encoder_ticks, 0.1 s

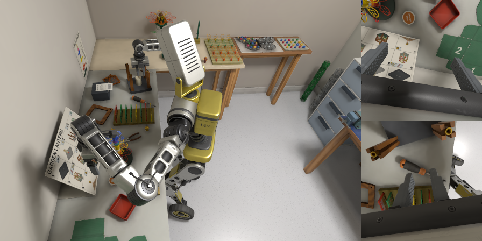R joints 94 70 -86 105 93 -96 -84, 416 -351 995, 0 0 -100, -88 -47 0, 28. L joints 143 79 -113 107 -71 115 -130, 335 396 1139, 0 0 -100, -33 94 0, 110. Torso joints 408. Base. Camera -47 785 1925, 9 -65 -76, -98 -20 5
3112,2850,1066,3239,3105,951,1096,28,3679,2941,766,3262,1241,3358,567,110,408,0,0,2048

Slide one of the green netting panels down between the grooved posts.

3128,2767,1028,3239,3109,979,1200,28,3681,2939,767,3258,1243,3360,567,110,406,0,0,2048
